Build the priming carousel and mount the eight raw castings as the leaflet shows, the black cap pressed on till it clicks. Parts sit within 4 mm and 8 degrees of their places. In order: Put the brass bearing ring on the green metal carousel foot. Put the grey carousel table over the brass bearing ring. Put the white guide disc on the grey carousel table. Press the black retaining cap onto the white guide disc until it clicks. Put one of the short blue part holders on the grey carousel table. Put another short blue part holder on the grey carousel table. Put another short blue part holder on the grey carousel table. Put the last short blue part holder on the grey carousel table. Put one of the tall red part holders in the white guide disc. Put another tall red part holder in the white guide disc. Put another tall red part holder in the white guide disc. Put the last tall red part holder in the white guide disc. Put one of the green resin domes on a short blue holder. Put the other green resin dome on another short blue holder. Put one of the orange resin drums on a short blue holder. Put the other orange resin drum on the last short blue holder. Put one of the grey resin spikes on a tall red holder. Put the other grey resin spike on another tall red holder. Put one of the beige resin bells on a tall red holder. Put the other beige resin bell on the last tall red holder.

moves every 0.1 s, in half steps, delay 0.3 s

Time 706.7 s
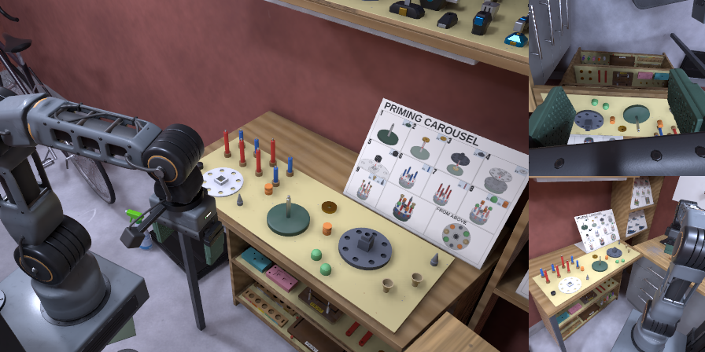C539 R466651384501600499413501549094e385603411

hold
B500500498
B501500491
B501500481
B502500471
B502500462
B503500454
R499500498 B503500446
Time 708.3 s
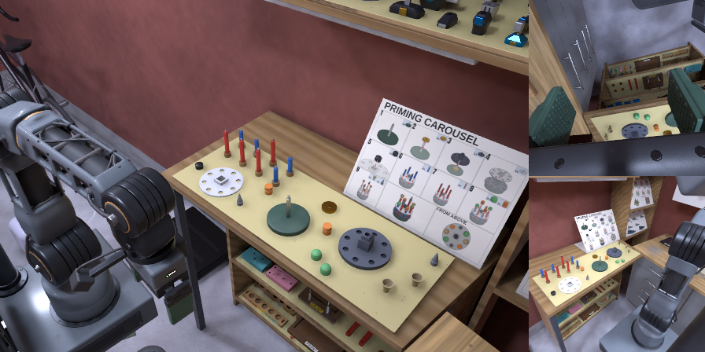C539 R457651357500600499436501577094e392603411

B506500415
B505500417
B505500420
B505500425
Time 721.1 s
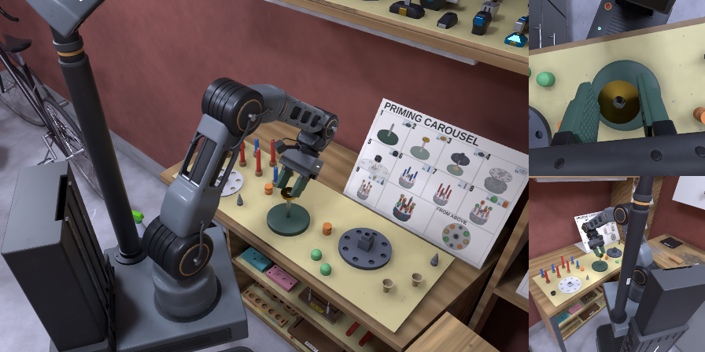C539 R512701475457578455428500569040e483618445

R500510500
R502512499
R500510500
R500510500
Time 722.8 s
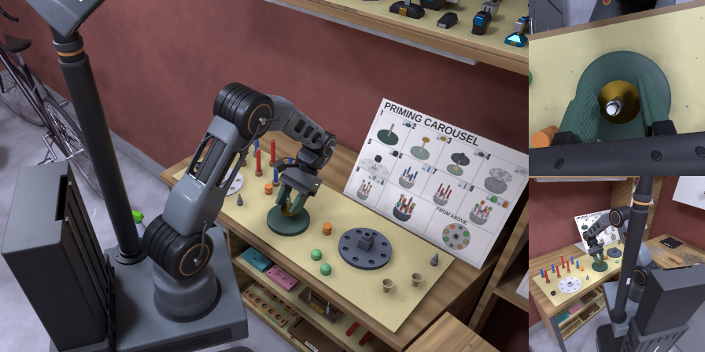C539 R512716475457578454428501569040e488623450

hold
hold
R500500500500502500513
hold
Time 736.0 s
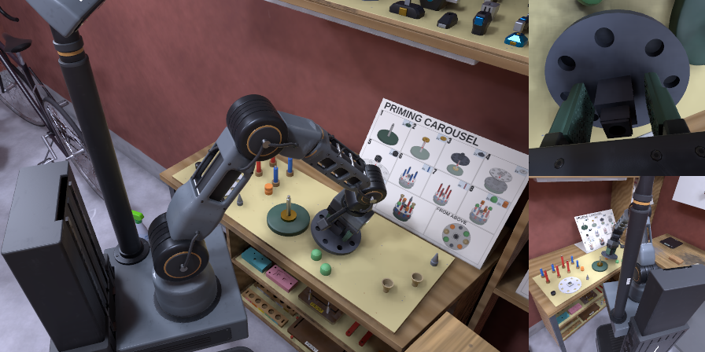C539 R545719459476595521428468562052e495618427

hold
hold
hold
hold
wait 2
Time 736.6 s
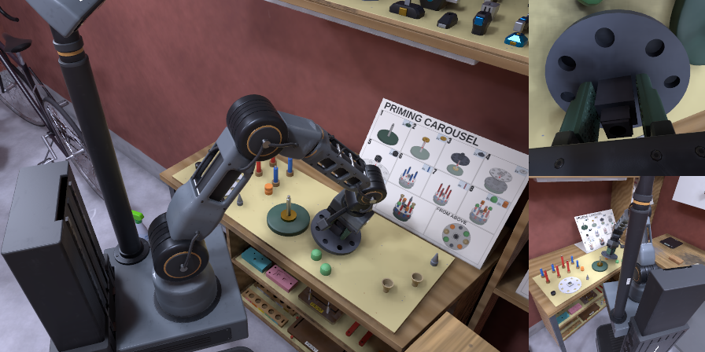C539 R545719459476595521428468562034e495618427

hold
R500488500
R500476500499500498500
R502458499495502494500
R502442499490502490500
R500422500486502485500
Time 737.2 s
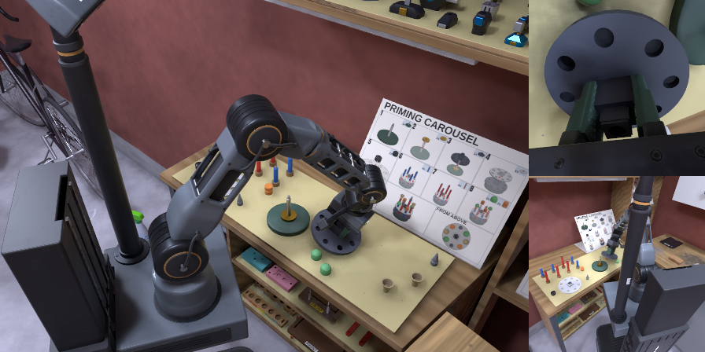C539 R545718459476595521428468562030e494617427

R494414502482502483500
R473424513482504483500
R452442526484504482500
R435466537485502484500
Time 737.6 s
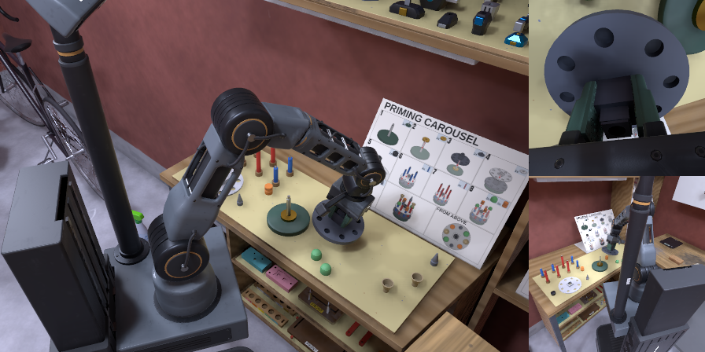C539 R545706458483597515427478565030e486613425

R426484544487502487500
R421496548492502493500
R422498547
R428504540
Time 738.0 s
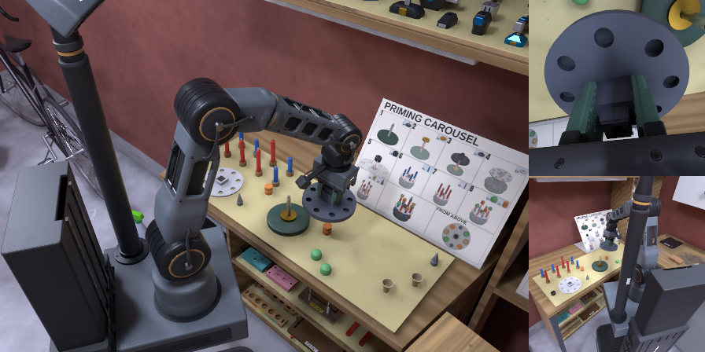C539 R536694463497600503427495568030e472607424

R440508533
R458516524
R477520515
R490514507
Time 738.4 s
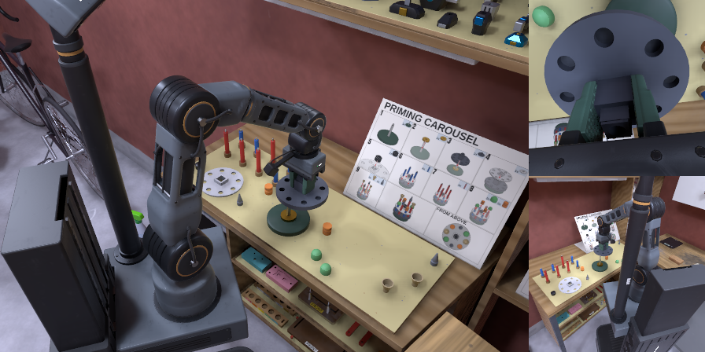C539 R520694473500600500428500569030e463605423

R497506502
hold
hold
hold
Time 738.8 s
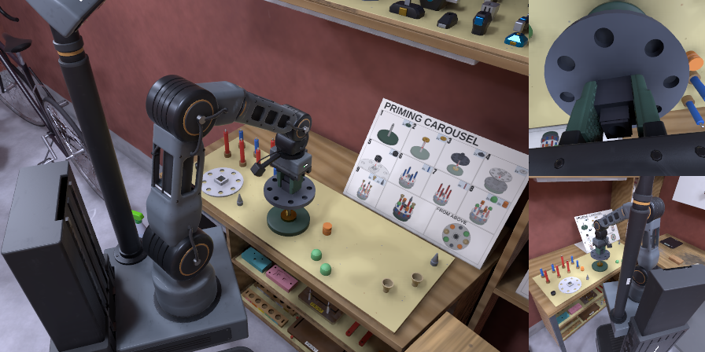C539 R514697477500600500428500569030e462605424

R500500500499500498500
R500504500
R499510498500500497500
R500510497
R500508500
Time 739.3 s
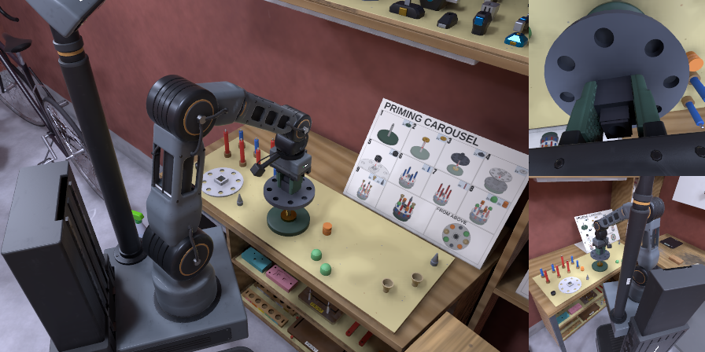C539 R513697477500600500428500569030e462605424

R500510500
R500510500
R499510498
R500510500
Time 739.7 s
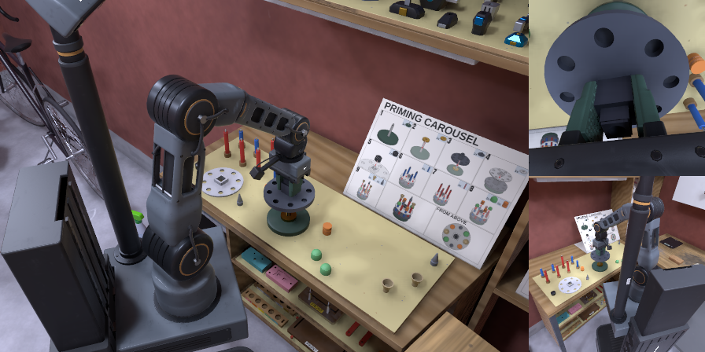C539 R513700476501600500428501569030e463605424

R500510500
R500508500
R502508499
R500508500
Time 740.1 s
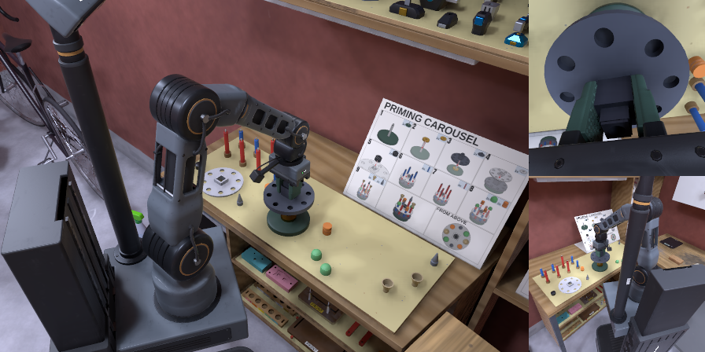C539 R513702476501600500428501569030e464605425

hold
R500500500
hold
hold
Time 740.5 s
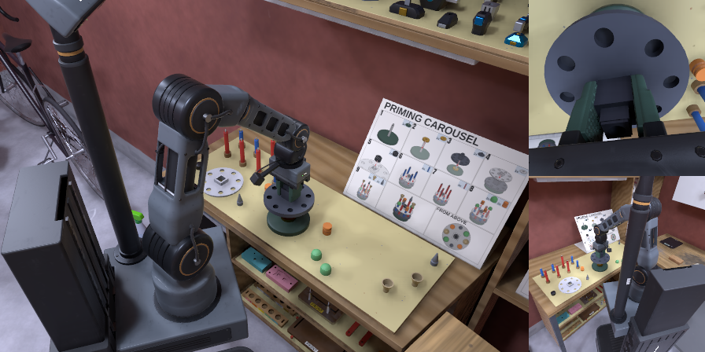C539 R513704476501600500428501569030e465606426

R500510500
R500526500
R500540500
R500546500
R501542502
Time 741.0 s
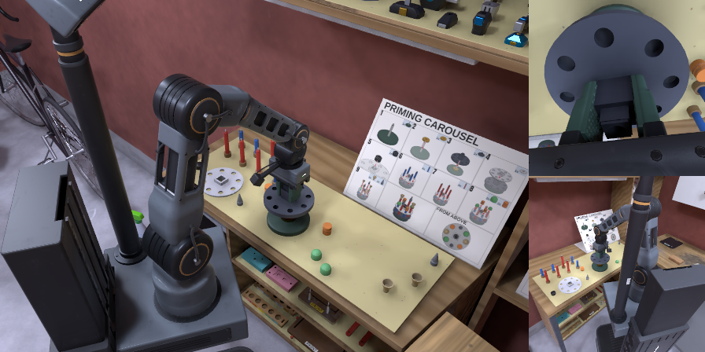C539 R513705476501600500428501569030e465606427

R501532502
R501522502
R501514502
hold
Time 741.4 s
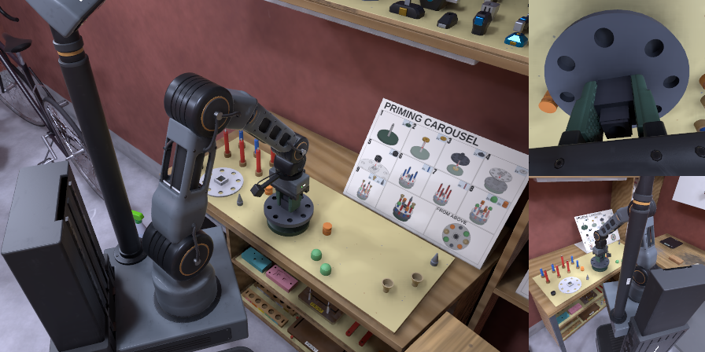C539 R513714476501600500428501569030e469608431

hold
R500500500500500500510
R500500500500500500509
hold
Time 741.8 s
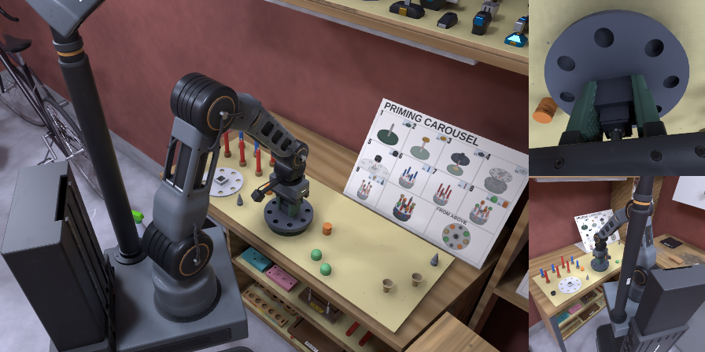C539 R513718476501600500428501569030e471608433

hold
R500500500
hold
hold
hold
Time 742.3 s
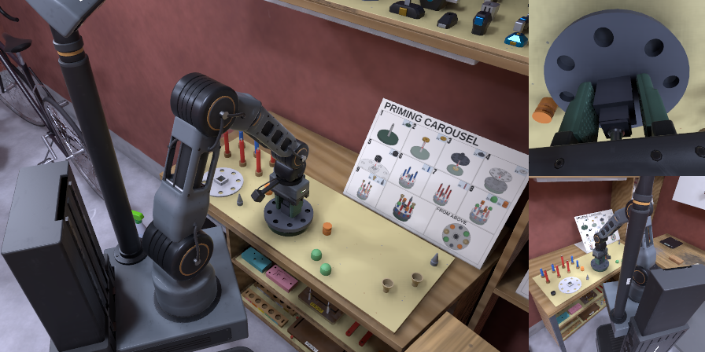C539 R513718477501600500428501569039e471608433

hold
R500484500
R500466500
R500444500
R498432501
R488422511
R473424523500500500511
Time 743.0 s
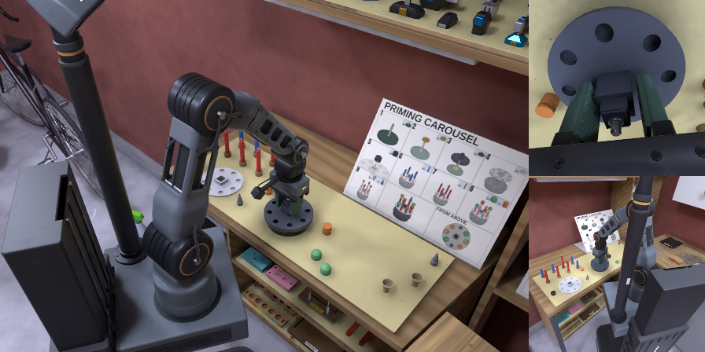C539 R513714477501600500428501569039e469608431

R450456543
R434496558
R429524565498500501500
R427536563
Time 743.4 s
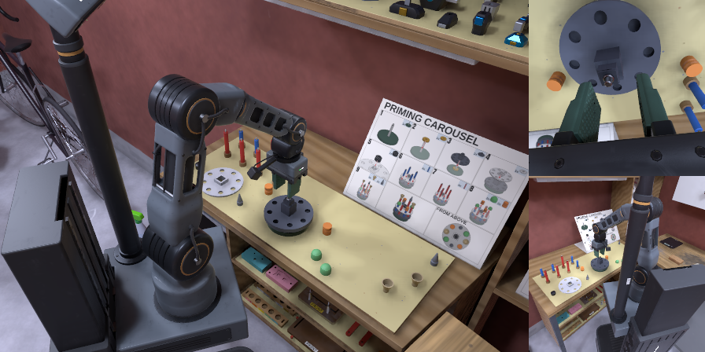C539 R511699479501600500428501569039e462605424

R426540561
R426542561501498502500
R429542562
R429542562
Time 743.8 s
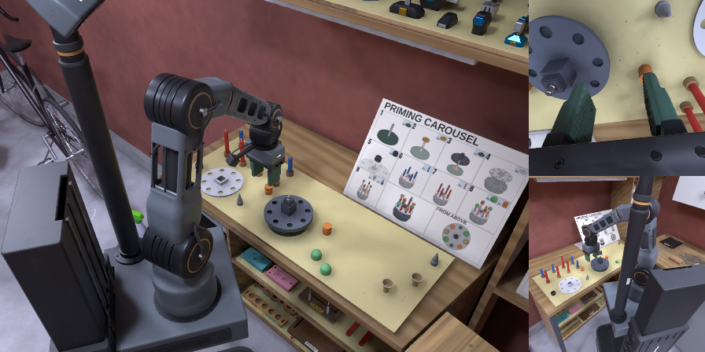C539 R496701491501600500428501569050e461606429

R427542563
R429542562
R438538555
R450530543
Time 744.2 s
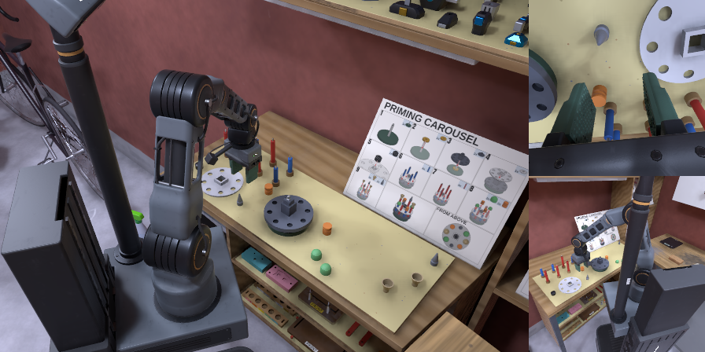C539 R480709504501600500427501568050e460609440

R465522529
R477514520
R489508508
R497504502
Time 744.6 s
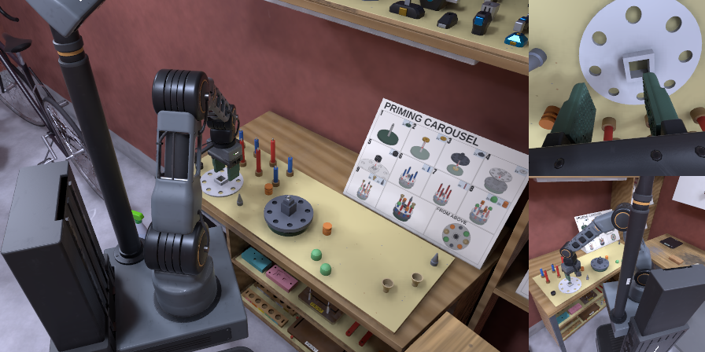C539 R467717516501600500427501568050e457613450

hold
hold
R497510502
R494520502
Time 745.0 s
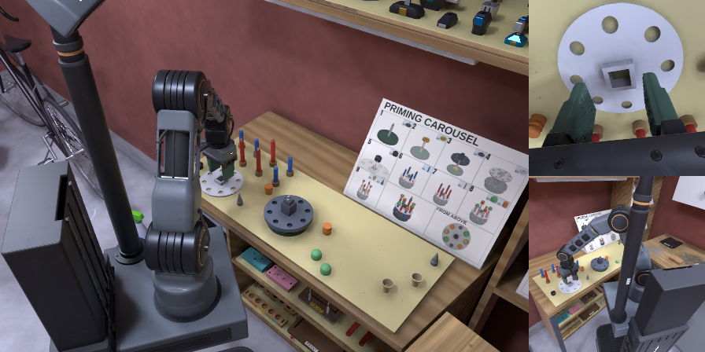C539 R464719518500600500427500568050e456615453

R496526501
R497528500
R498524501
R498516501
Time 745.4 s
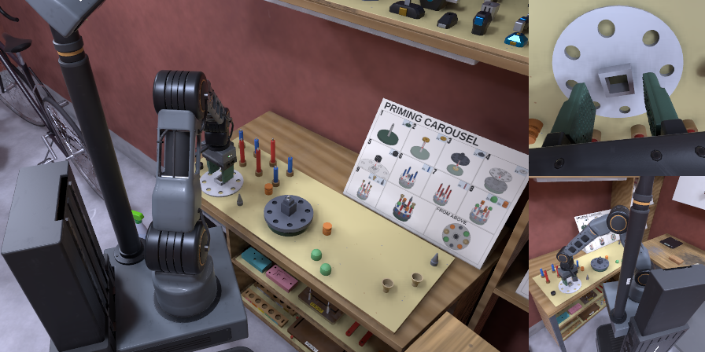C539 R463722519500600500427500568050e456616454

R500508500
hold
hold
R500498500498500501468
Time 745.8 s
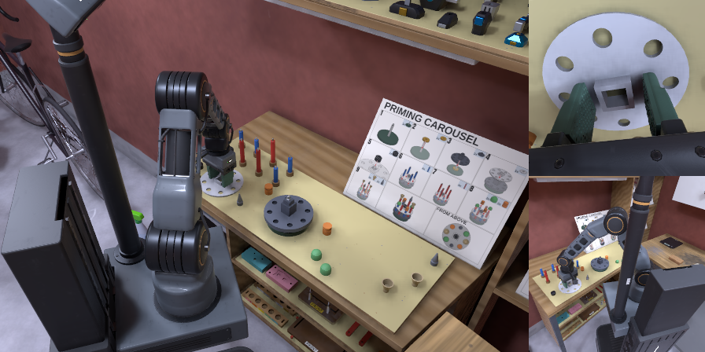C539 R463726519500600500427500568050e456618457

hold
hold
hold
hold
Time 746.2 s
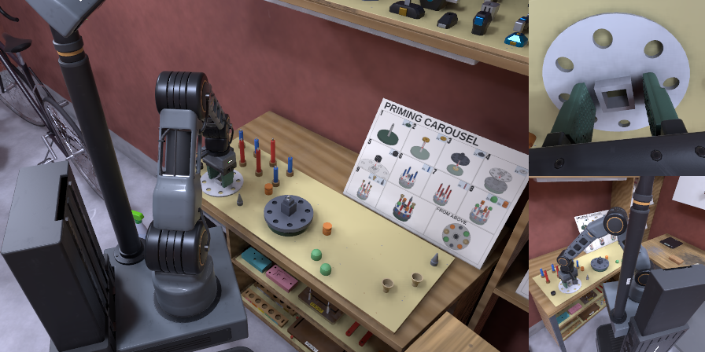C539 R463726519500600500427500568050e456618458

hold
hold
hold
hold
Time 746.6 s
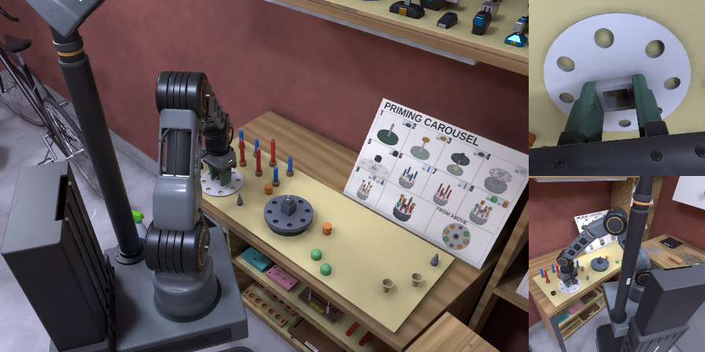C539 R463726519500600500427500568032e456618458

hold
R502488499
R503472498
R510452493
R519440483
R539436465
R558438451
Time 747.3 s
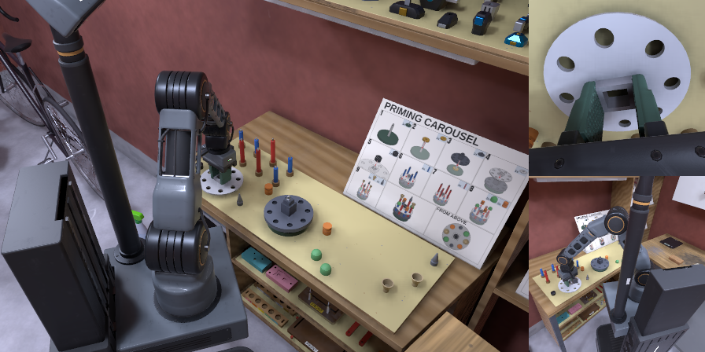C539 R463723518500600500427500568031e456617456

R568448441
R574460436
R577466433
R579468432500502500500
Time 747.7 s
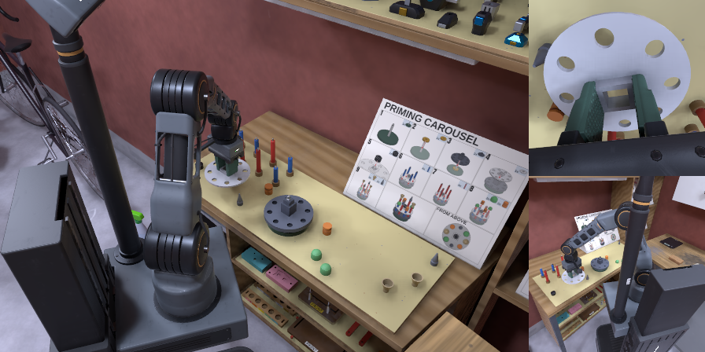C539 R471710512500600500427500568031e458610445

R579468432
R579468432
R579468432
R579472432
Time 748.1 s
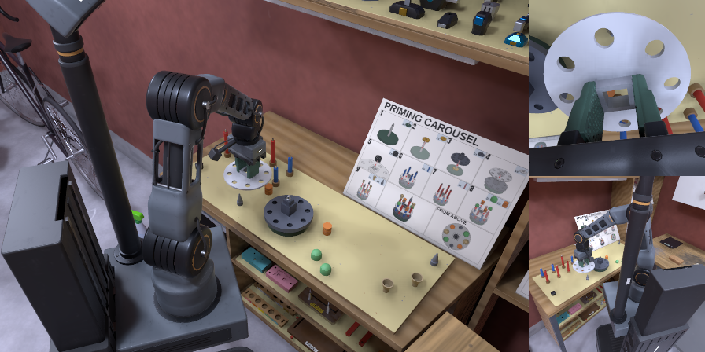C539 R487702498499600500427499569031e460606433

R571486438
R560500450
R539516468
R521526481
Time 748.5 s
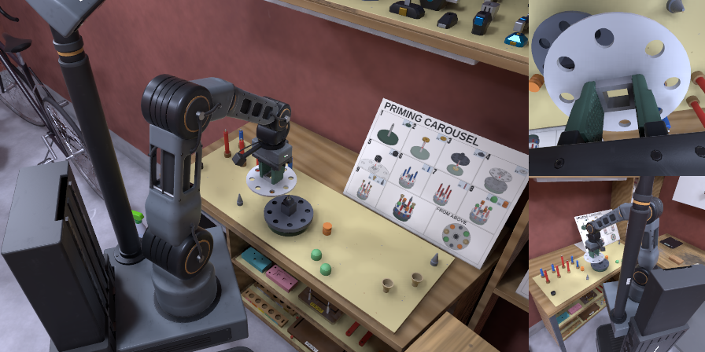C539 R504696484499600500428499569031e460605424

R508522494
R503510498
R500502500
hold
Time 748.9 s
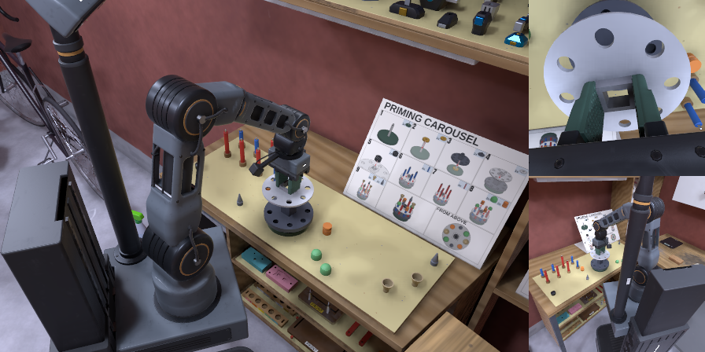C539 R513698477500600500428500569031e463605424

hold
R500502500497500500500
R500506503494500499500
R501510504494500499500
R501510502494500499500
